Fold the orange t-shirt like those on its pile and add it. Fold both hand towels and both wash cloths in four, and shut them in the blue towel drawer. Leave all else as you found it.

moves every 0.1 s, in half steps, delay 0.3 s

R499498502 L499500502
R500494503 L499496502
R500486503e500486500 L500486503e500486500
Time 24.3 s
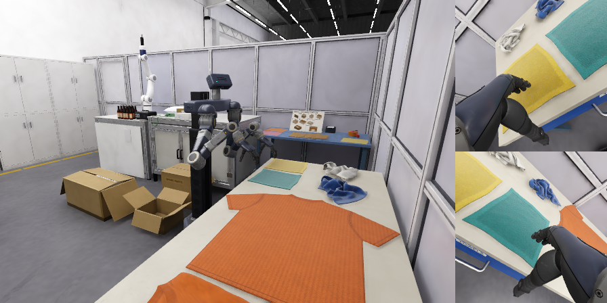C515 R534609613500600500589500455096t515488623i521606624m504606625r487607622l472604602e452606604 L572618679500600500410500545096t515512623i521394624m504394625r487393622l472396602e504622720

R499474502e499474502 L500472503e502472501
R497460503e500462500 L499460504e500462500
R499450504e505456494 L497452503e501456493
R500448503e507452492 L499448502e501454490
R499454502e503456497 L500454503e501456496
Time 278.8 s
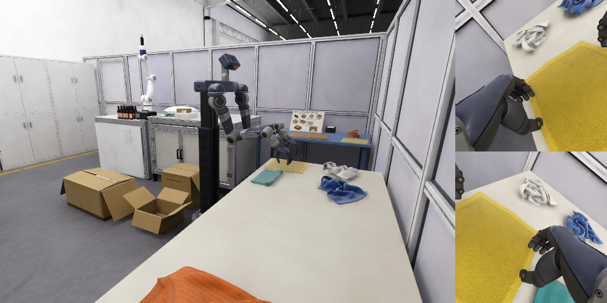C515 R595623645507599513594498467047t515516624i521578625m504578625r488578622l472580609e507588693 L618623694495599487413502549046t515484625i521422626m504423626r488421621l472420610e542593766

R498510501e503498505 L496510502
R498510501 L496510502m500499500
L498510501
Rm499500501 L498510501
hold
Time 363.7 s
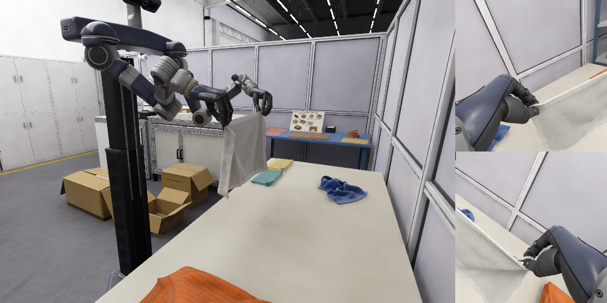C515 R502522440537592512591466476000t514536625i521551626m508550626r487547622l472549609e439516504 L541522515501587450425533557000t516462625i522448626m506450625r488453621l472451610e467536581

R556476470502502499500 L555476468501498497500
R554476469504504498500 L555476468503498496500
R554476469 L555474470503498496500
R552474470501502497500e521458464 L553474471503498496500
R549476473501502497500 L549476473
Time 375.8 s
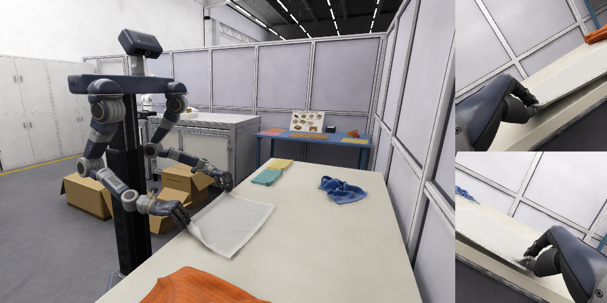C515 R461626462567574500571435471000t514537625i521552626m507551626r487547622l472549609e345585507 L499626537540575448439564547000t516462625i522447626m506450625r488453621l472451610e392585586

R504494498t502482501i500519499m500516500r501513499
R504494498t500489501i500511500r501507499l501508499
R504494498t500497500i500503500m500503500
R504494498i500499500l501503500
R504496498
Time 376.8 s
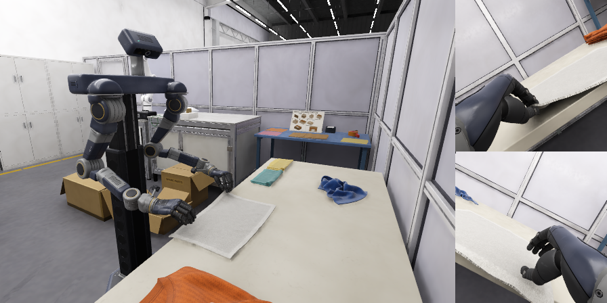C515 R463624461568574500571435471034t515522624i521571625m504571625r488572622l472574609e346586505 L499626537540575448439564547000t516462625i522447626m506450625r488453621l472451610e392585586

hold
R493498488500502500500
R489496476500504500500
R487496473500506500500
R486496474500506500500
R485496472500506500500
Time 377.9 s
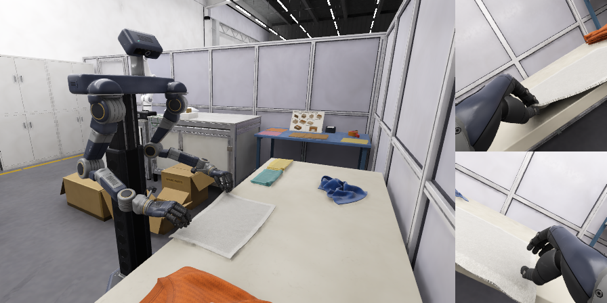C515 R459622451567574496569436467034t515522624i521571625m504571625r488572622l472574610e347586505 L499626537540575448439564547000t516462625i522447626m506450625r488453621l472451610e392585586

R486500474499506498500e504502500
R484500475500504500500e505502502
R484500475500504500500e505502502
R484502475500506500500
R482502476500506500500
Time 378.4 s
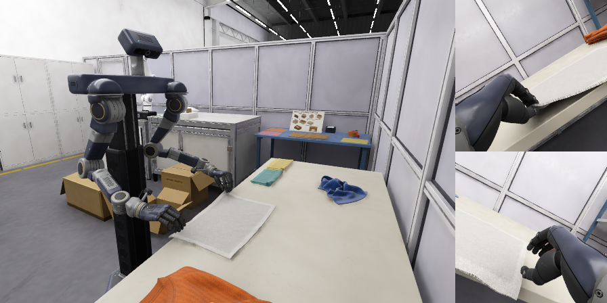C515 R455622444568573492567435463034t515522624i521571625m504571625r488572622l472574610e347586505 L499626537540575448439564547000t516462625i522447626m506450625r488453621l472451610e392585586

R482502476500504500500
R482502476500504500500
R483502477500504500500
R488502486
R496502497500502500500
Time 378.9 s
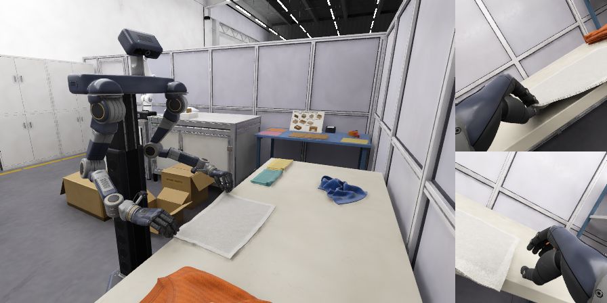C515 R451623436567573490565435460034t515522624i521571625m504571625r488572622l472574610e349587505 L499626537540575448439564547000t516462625i522447626m506450625r488453621l472451610e392584586

R498500501
hold
Lt504460478i496524488m499510494
Lt502471486i498515493m498503496r499494501l499495501
L500498500t500496497i499497499m498489500r499486501l498487501
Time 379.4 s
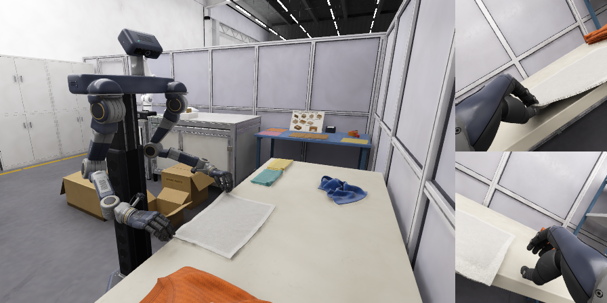C515 R449623434567573488564435459034t515522624i521571625m504571625r488572622l472574610e350587506 L499626537540575448439564547000t516462625i522447626m506450625r488453621l472451610e392584586

L503496501t499514499i499485500m499484500r499478501l499481500
L503496501t500519500i498484499m500486500r500485500l501481499
L503496501t500519500i498484498m500488500r501492499l502488499
L502496499t500508500i499493499m500494500r501495499
L502496499t500501500l501498500
hold
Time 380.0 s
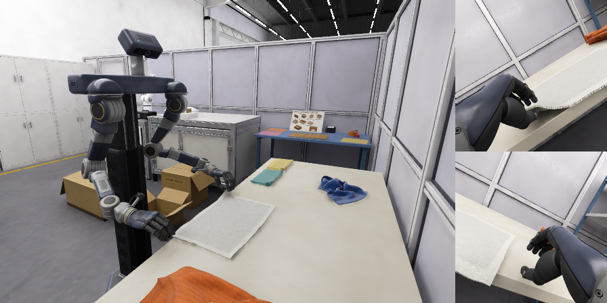C515 R449623434567573488564435459034t515522624i521571625m504571625r488572622l472574610e350587506 L500625536540575448439564547026t515474624i522433626m504433625r487433622l471430610e393585587

L503496501
Lt500499500
L503496501
hold
L500498500
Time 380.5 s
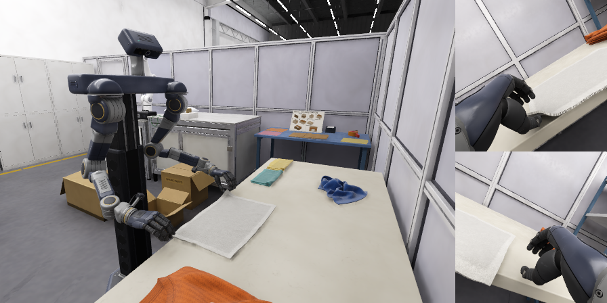C515 R449623434567573488564435459034t515522624i521571625m504571625r488572622l472574610e350587506 L501624536540575448439564547034t515478624i521429625m504429625r487429621l473426610e393585587

hold
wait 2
R504492500502498508500t500493500i500507500m500507500r500508500l500508500 L501498531501498502500t500508500i500493500m500492500r500492500l500492500
R510486497505496513500 L504498557
R512482493505496513500t500494500i500506500 L507498560502496504500
R516482491504496516500e492502461 L511498549503496505500
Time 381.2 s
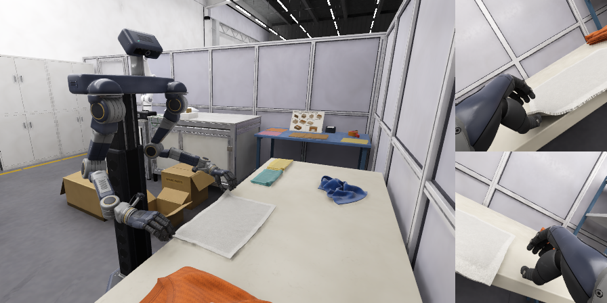C515 R449624434566574489565436459034t515522624i521571625m504571625r488572622l472574610e349587505 L501624537540576448439564547034t515478624i521428625m504429625r487428622l473426610e393585587

R520480491505496518500 L515494533507496510500
R522478490506496519500 L519488519513496516500
R527480490505496522500 L529476507517496523500
R529482491507496526500 L539468497519496526500
R531486490507496526500 L543470491519494526500
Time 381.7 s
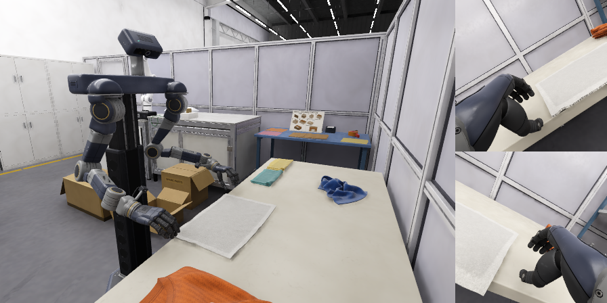C515 R453619432554584496576449459048t515515624i521578625m504578625r488579622l472581610e351589496 L504623549537580453434558548049t515485624i521422625m504421625r487421621l473419610e395586587

R531490490506498524500 L542476484520494524500
R530494493505498522500 L540484481518496520500
R529496495504496520500 L539490475515496519500
R530498497504496520500 L536494467512498518500
R532498501506496519500 L535494460511498517500
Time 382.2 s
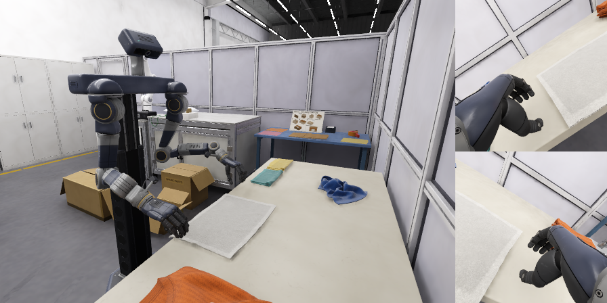C515 R461616429534594503586470459048t515515624i521578625m504578625r488579622l472581610e379595497 L514617548519593469422533553049t515485624i521422625m504421625r487421621l473419610e413593587

R533496502505496518500 L537494455513498516500
R530496502502496517500 L533494452513498516500
R519498501501498511500 L520496469507498510500
R505498502
hold
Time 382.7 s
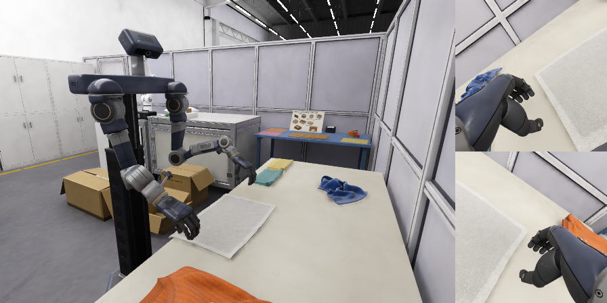C515 R469616429517598509592488462048t515515624i521578625m504578625r488579622l472581610e402592496 L524616537503598482417512554049t515485624i521422625m504421625r487421621l473419610e435595584

hold
R521510525501500502500e506498511 L501510468501500502500
R543522545503500505500 L506522435504500507500
R543532545502500508500 L504532436507500508500
R530538529502500508500 L501538456506500506500
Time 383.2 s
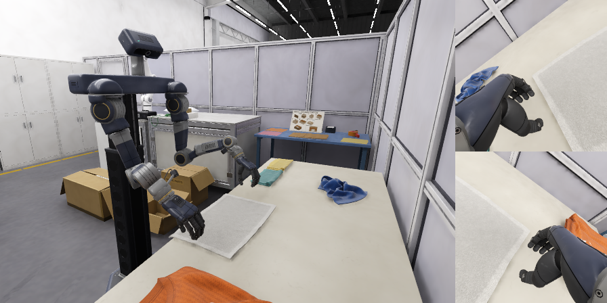C515 R471616430514599509592491462048t515515624i521578625m504578625r488579622l472581610e404591497 L526616534500599484416509553049t515485624i521422625m504421625r487421621l473419610e438595583

R513546516503500505500 L500548479
R501550506 L499550494
R496538502 L496538502
R498520501 L496520502
R500512500 L498512501
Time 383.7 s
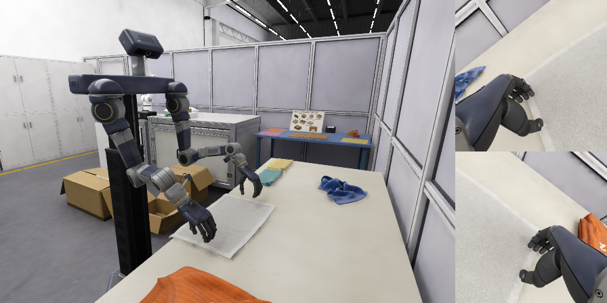C515 R480627438507599512592498462048t515515624i521578625m504578625r488579622l472581610e403592499 L527627522494599488416502554049t515485624i521422625m504421625r487421621l473419610e442594581

R498512501m500501500 L498512501
hold
R498512501
Rm499501501 Lt500499501m499500501
Rm499502501
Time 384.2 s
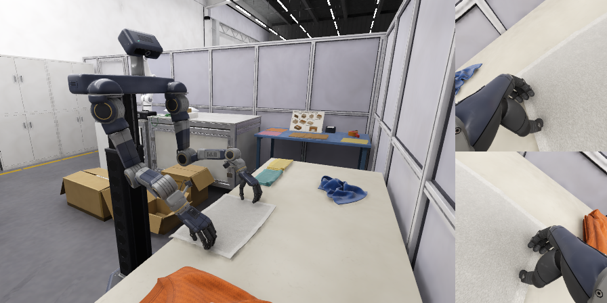C515 R479631438508599512592497462049t515515624i521578625m504578625r488580622l472581610e402592498 L527630522495599487416503553049t515486624i521422625m504421625r487421621l473419610e442594581

Rt500504500i500496500m499497501r500496500l500497500 Lt500495501i500504501m500503501r500504500l500502500
Rt500505500i500495500m500496500r500495500 Lt500495500m500505500r500505500l500503500
Ri500495500r500495500l500496500 Li500505500m500505500r500505500
Rt500505500i500495500m500495500r500495500l500496500 Lt500494500i500506500m500505500r500505500l500503500
Ri500495500r500495500 Li500506500m500505500r500505500l500503500
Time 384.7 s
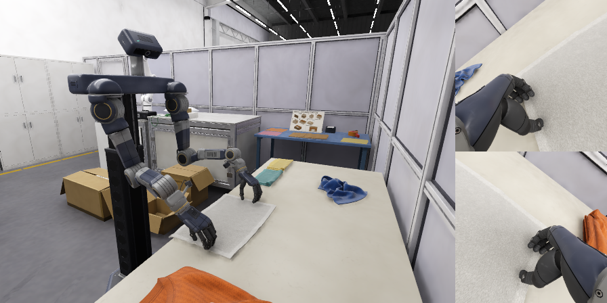C515 R480631438508599512592497462046t515515624i521576625m504576625r488577622l472579610e402592498 L527630522495599487416503553046t515485625i521424626m504423625r487424622l473420610e442594581

Ri500495500m500496501r500495500l500496500 Li500506500m500505500r500505500l500503500
Rt500505500i500495500m500496501r500495500l500496500 Lt499494499i500506499m500505500r500505500l500503500
Ri500495500m500496501r500495500l500496500 Lt499493499i500506499m500505500r500505500l500503500
Rt500505500i500495500m500496500r500495500l500496500 Lt499493499i500505500m500504500r500505500l500504500
Rt500505500i500495500m500496500r500495500l500495500 Li500504500m500504500r500505500l500504500
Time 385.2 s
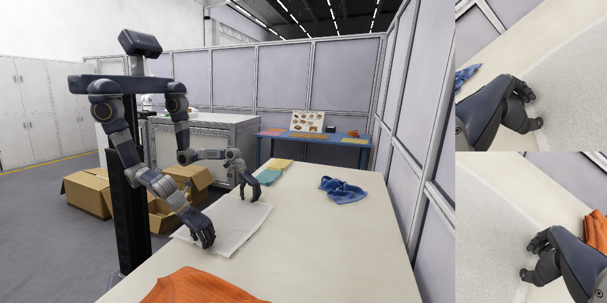C515 R480631438508599512592497462036t515518624i521568625m504570625r488569622l472573610e402592498 L527630522495599488415502553035t516483625i521433625m504431625r487431622l473425610e442594581

Rt500505500i500494500m500496501r500495500l500495500 Lt500495500i500504500m500504500r500505500l500504500
Rt500505500i500494500m500496501r500495500l500495500 Li500505500r500505500l500505500
Rt499506500i500494500m500496501r500495500l500494500 Lt500495500m500504500r500505500l500505500
Rt499506500i500494500m500496501r500495500l500494500 Lt499495500i500505500m500504501r500505500l500506500
Rt499506500i500493500m500496501r500495500l500494500 Lt499494500i500505500r500505500l500506500
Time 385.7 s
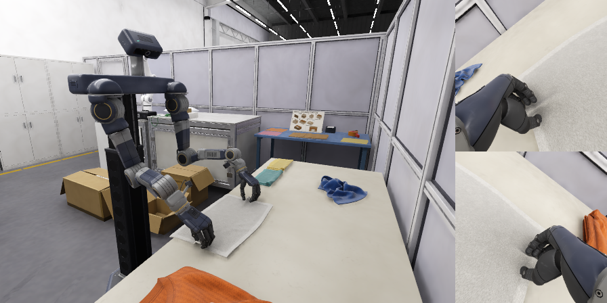C515 R480631438508599511592497462025t516522624i521561626m504563625r488562622l472566610e402592498 L527630522495599487415503553023t515477624i521440625m504437625r487439622l472431610e442594581

Rt499506500i500493500m500496501r500495500l500494500 Lt499494500i500505500m500504501r500505500l500506500
Rt499507500i500492499m500496501r500495500l500494500 Lt500494500i500505500m500504500r500505500l500506500
Rt499508499i500492498m500495500r500495500l501494500 Lt500494500i500506499m500504500r500505500l500506500
Rt499509499m500495500r500494500l501494500 Lt500493500i500506499m500504500r500506500l500506500
Rt499503499m500495500r500494500l500494499 Lt500497500i500505499m500504501l500506499
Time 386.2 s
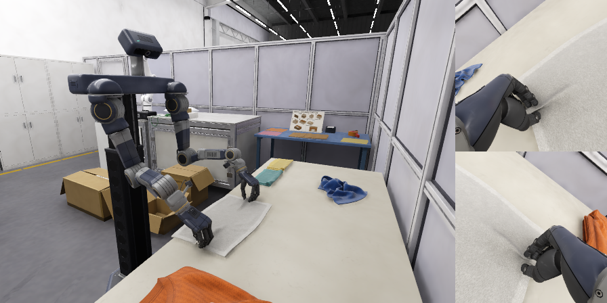C515 R480630438508599511592497462012t516528625i521552626m504556625r488555622l472557610e402592498 L527630522495599487415503553011t515471625i521447626m504443625r487447622l472440610e442594581

Rm500496500 Lm500504500l500506499
Rm500495500 Lm500505500l500505500
Rt499506499m500501500 Lm500506500
Rt500520494i498491496m500498498 Lt500494499m500501500
Rt502533487i497484492m500495496 Lt501479494i499509496m500503497
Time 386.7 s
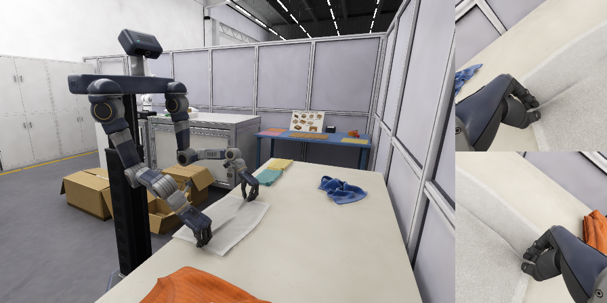C515 R480630438508599511592497462006t516529625i522549625m504550625r488548622l472549609e402592498 L527630522496599487415503553006t515471625i522451625m504448626r487453622l472450609e442594581

Rt504541481i497478489m501491496 Lt503466487i498516493m500507496
Lt505457479i497521489m501511494
Ri496479489 Li497522489
Rt504540480m500491495
L496512502
